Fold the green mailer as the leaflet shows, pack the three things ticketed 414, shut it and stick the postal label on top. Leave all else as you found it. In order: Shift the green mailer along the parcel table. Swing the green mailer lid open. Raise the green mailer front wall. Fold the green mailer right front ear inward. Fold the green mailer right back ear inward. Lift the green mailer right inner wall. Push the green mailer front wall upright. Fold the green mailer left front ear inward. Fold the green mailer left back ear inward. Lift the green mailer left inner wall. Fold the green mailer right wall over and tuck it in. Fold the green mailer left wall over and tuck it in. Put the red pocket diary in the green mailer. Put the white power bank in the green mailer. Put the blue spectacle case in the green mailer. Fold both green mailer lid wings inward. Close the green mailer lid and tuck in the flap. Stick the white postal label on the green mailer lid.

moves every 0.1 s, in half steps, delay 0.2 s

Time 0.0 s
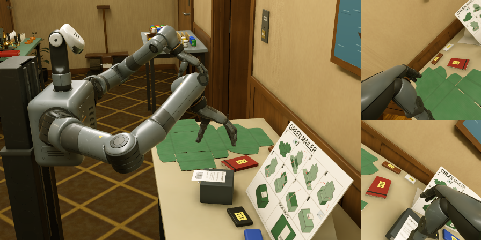C521 R529657599500600500600500497096t517487622i529606624m506607625r482607621e461634525 L511636704499600500400499504096t517513622i529394623m506393625r482393621e425638749

hold
R500496500 L500496500
R500486500e500486500 L500484500e500486500
R500470500e500470500 L500470500e500470500
R498456500e500456500 L498458500e498456500
R498448500e500450500 L498450500e500450500
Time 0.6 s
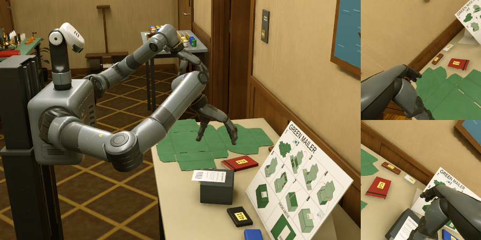C521 R530655599500600500600500497096t517487622i529606624m506607625r482607621e461633526 L511634704499600500400499504096t517513622i529394623m506393625r482393621e426637749

R500440500e502446502 L500440500e504446499
R500448500e500452500 L500446500e502450498
R500454500e500454500 L500452500e500454500
R500456500e500456500 L500456500e500456500
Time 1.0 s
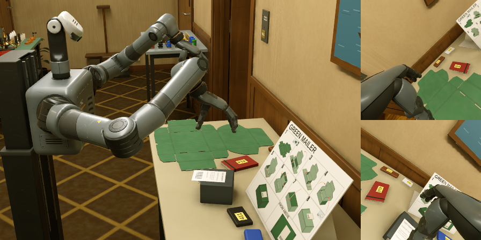C521 R529643599500600500600500497096t517487622i529606624m506607625r482607621e461623526 L511622704499600500400499504096t517513622i529394623m506393625r482393621e426626749

R500454500e500456500 L500456500e500456500
R500456500e500456500 L500456500e500456500
R500458500e500456500 L500456500e500456500
R500460500e500458500 L500458500e500458500
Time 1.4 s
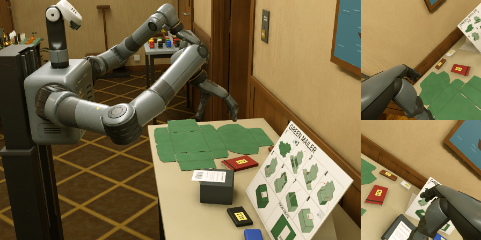C521 R529633599500600500600500497096t517487622i529606623m506607625r482607621e461613526 L511613704499600500400499504096t517513622i529394623m506393625r482393621e426616749

R500468500e500466500 L498468500e498466500
R500480500e498474498 L498482500e496476501
hold
hold
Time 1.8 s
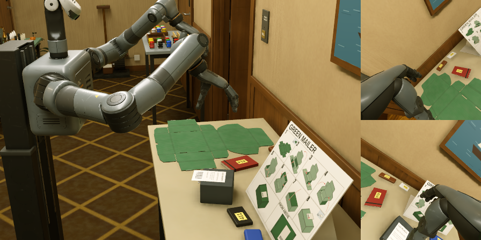C521 R529626599500600500600500497096t517487622i529606623m506607625r482607621e461604526 L511605704499600500400499504096t517513622i529394623m506393625r482393621e426608749

hold
hold
L500498500
L500502498500502500500
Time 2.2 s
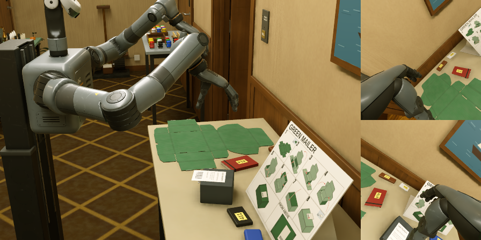C521 R530626599500600500600500497096t517487622i529606623m506607625r482607621e461603525 L511605704499600500400499504096t517513622i529394623m506393625r482393621e425607749

L501516494500508502500
L502542486501518504500e505530497
R500500500 L504568476501530506500e507554493
L503592466499542506500e508574487
L499612455497552506500e505590481
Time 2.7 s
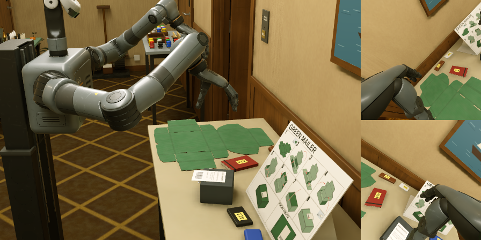C521 R529625599500600500600500497096t517487622i529606624m506607625r482607621e461603525 L511609703498600501401497511096t517513622i529394623m506393625r482393621e426610749

L490620446495558503500e496602473
L483620439492560497500e485608463
L476616432487560492500e476610456
L472602429486554488500e469602451
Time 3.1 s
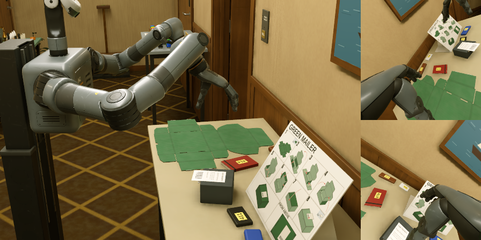C521 R530625599500600500600500497096t517487622i529606623m506607625r482607621e461603525 L511632693494600500412495546096t517513622i529394623m506393625r482393621e426628745

L472588429484548483500e466592446
L475568438487540482500e465576448
L478552448488532484500e469560453
L482534459490522486500e473542464
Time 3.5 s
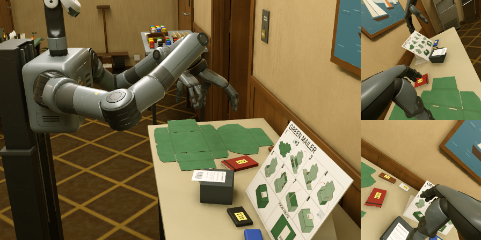C521 R529625599500600500600500497096t517487622i529606623m506607625r482607621e461602525 L505654678501600491438508578096t517513622i529394623m506393625r482393621e420650734

L489518476493512491500e481524477
L495508491497506495500
L498502498
hold
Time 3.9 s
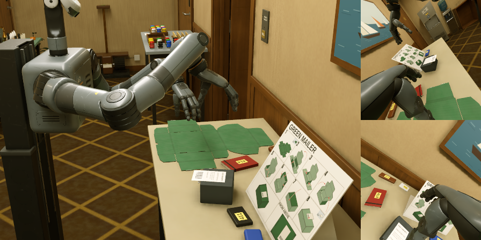C521 R529625599500600500600500497096t517487622i529606623m506607625r482607621e461602525 L502662668509598482454520586096t517513622i529394623m506393625r482393621e414660726

hold
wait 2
R501498504507502497500
R506494511513506494500
R511490518521510493500e497498493 L500500500
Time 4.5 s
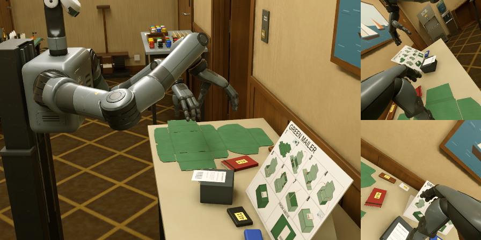C521 R529625599500600500600500497096t517487622i529606623m506607625r482607621e461602525 L501662668510598482455521587096t517513622i529394623m506393625r482393621e414660726

R514486524530512490500e493492491
R516480531540514490500e492490487
R515472537548516489500e488492486
R514464539556520490500e484488483
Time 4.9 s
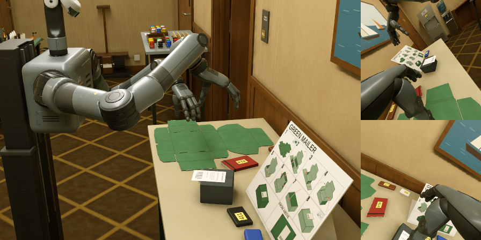C521 R532623603506599515599495490096t517487622i529606623m506607625r482607621e460602524 L502662668510598482455521587096t517513622i529394623m506393625r482393621e414660726

R514456543566520492500e483488481
R512446542574520493500e483490481
R508438540581518498500e477490476
R503430533587516503500e479490479
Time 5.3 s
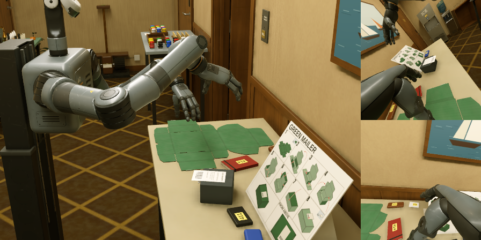C521 R535615613517584552597496475096t517487622i529606623m506607625r482607621e457600521 L502662668510598482455521587096t517513622i529394623m506393625r482393621e414661726

R498422526594514508500e477490478
R493416517597510513500e477486480
R489414506596506519500e473484478
R484410496598502523500e473482480
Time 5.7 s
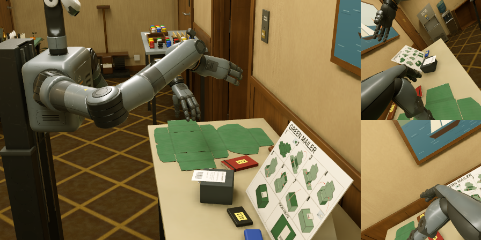C521 R537599622525538589593518467096t517487622i529606623m506607625r482607621e452597516 L502662668510598482455521587096t517513622i529394623m506393625r482393621e414660726

R480410485598496523500e473488480
R477416476595490525500e474490482
R479420466593486526500e476488484
R478428460587482525500e474488484
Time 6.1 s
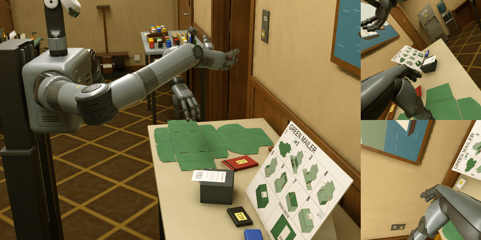C521 R533578622525473593586549490096t517487622i529606623m506607625r482607621e447594512 L502662668510598482455521587096t517513622i529394623m506393625r482393621e414660726

R476434458579478524500e476488486
R479442454574478521500e476488486
R478450458566476518500e481494489
R480458459558476517500e483494491
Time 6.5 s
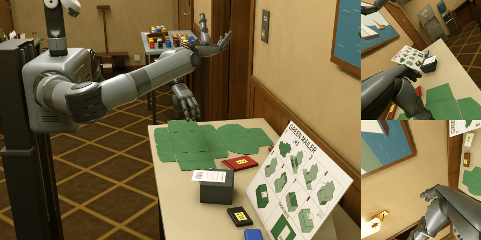C521 R529560612526426563574557537096t517487622i529606623m506607625r482607621e441591509 L502662668510598482455521587096t517513622i529394623m506393625r482393621e414660726

R484466461549476513500e483492491
R485474467539480510500e487496494
R487482476529484506500e492500497
R493488483522490503500e494498497
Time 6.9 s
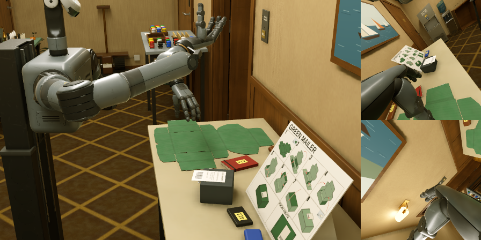C521 R524550602528409531557542571096t517487622i529606623m506607625r482607621e437589507 L502662668510598482455521587096t517513622i529394623m506393625r482393621e414660726

R498494490512494502500
R499496496
hold
hold
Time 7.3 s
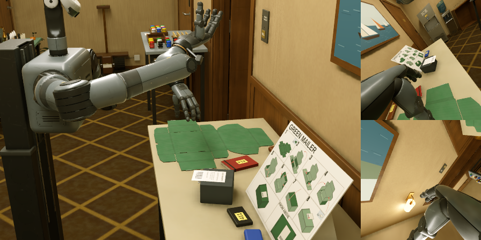C521 R523547598529406518549531581096t517487622i529606623m506607625r482607621e436589506 L502662668510598482455521587096t517513622i529394623m506393625r482393621e414660726

hold
R500500502502500500500
R500502502504498503500
R500504502507496507500
R500506500512494512500
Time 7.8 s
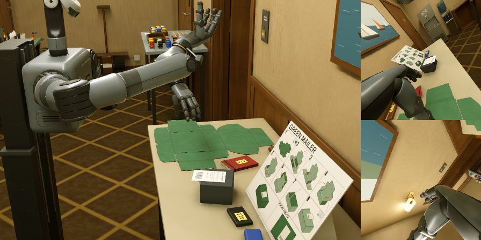C521 R522547598529406517549530582096t517487622i529606623m506607625r482607621e436589506 L502662668510598482455521587096t517513622i529394623m506393625r482393621e414660726

R500510500518492517500
R502514500525490522500
R506518501530488527500
R510524500534488531500
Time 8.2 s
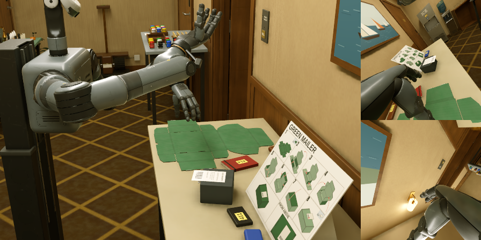C521 R523548598537408511543527586096t517487622i529606623m506607625r482607621e436590506 L502662668510598482455521587096t517513622i529394623m506393625r482393621e414660726

R510532498537486536500
R515542494542486543500
R519550493545488547500
R521562493549488552500
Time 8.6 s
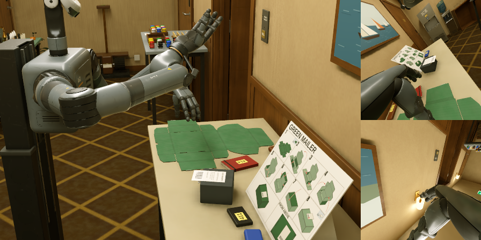C521 R526554597557418493529513595096t517487622i529606623m506607625r482607621e438595506 L502662668510598482455521587096t517513622i529394623m506393625r482393621e414660726

R523578495550490558500e510538502
R521594497549492564500e506546503
R516608498549494566500e504542503
R512616498546498568500e503546505
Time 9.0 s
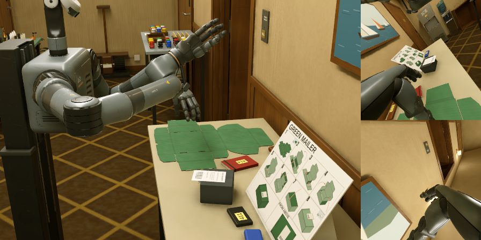C521 R531568595585452476520488597096t517487622i529606623m506607625r482607621e440601507 L502662668510598482455521587096t517513622i529394623m506393625r482393621e414660726

R509616491542502567500e499558506
R507612481538508567500e495568507
R505610466533512564500e490574511
R501608454527514563500e482582511
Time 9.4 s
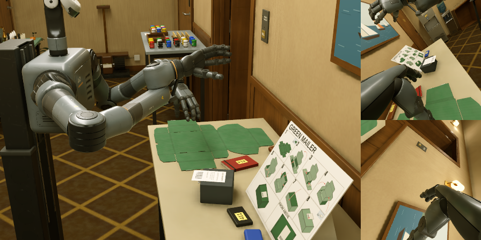C521 R535594594595508471530468590096t517487622i529606623m506607625r482607621e440612508 L502662668510598482455521587096t517513622i529394623m506393625r482393621e414660726

R492612448525512564500e474586514
R477614452523506562500e465584517
R462610460521500560500e457580518
R451604466522494556500e453574519
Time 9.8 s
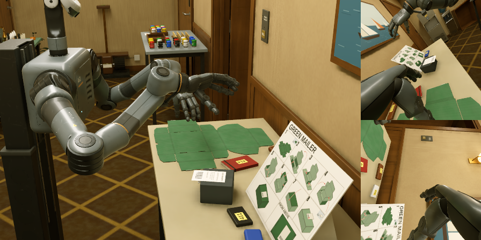C521 R534620585577557471553469579096t517487622i529606623m506607625r482607621e437630510 L502662668510598482455521587096t517513622i529394623m506393625r482393621e414660726

R442594471522492552500e449566518
R437584476521488548500e448558520
R434570482522486540500e448550520
R435556486523486534500e449544518
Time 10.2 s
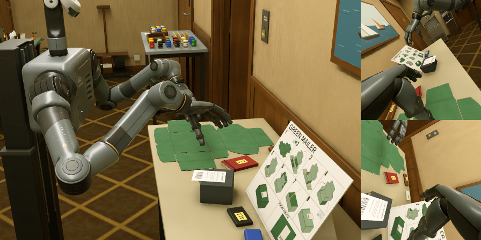C521 R523644577547587485561481577096t517487622i529606623m506607625r482607621e426646514 L502662668510598482455521587096t517513622i529394623m506393625r482393621e414660726

R439544489520486529500e453536517
R445534490519486523500e457528516
R453526491518488517500e461524514
R461520492514492514500e468518511
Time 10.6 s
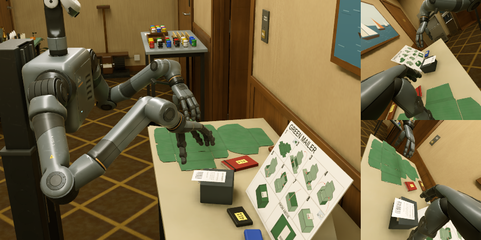C521 R509657574523597504557483581096t517487622i529606623m506607625r482607621e414656518 L502662668510598482455521587096t517513622i529394623m506393625r482393621e414660726

R470514495511494510500e476512509
R480508497507494507500e485508506
R490502498
hold
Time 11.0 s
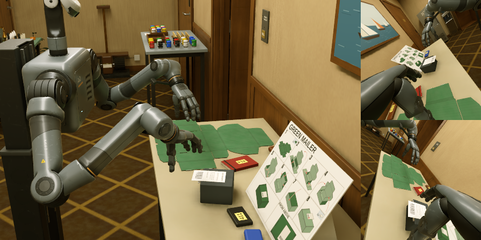C521 R499662573513598516553480582096t517487622i529606623m506607625r482607621e407660521 L502662668510598482455521587096t517513622i529394623m506393625r482393621e414660726

hold
hold
B498500504
B494500512
R498500500 B489500524
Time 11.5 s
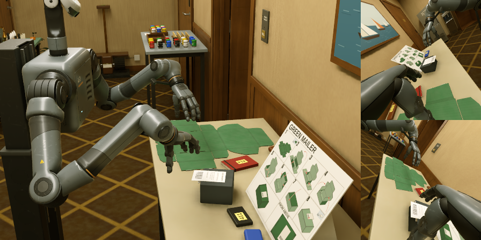C521 R498662573511598517552479583096t517487622i529606623m506607625r482607621e406660521 L502662668510598482455521587096t517513622i529394623m506393625r482393621e414660726

L495498503 B483499536
R497498504 B478499546
B474499553
B471498558
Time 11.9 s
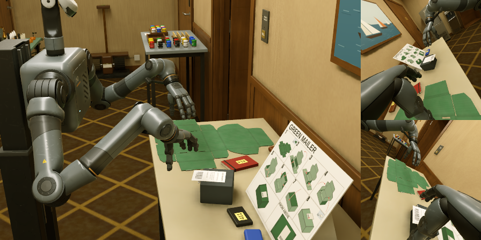C521 R497663580510598518547480586096t517487622i529606623m506607625r482607621e408660523 L495662675511598482449520584096t517513622i529394623m506393625r482393621e403660728

L500500500500498500500 B467498566
B464498572
R497498501 B462497575
R497498501 B461497580
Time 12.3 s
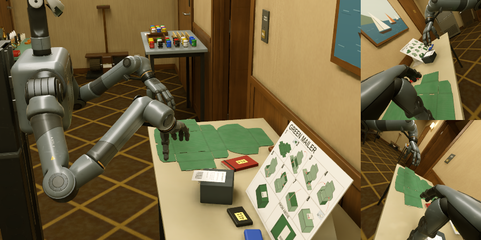C521 R491663601506598519531480593096t517487622i529606623m506607625r482607621e413660529 L471662694514598485435520573096t517513622i529394623m506393625r482393621e372660729

B460497581
B460497578
B461497578
B462497576
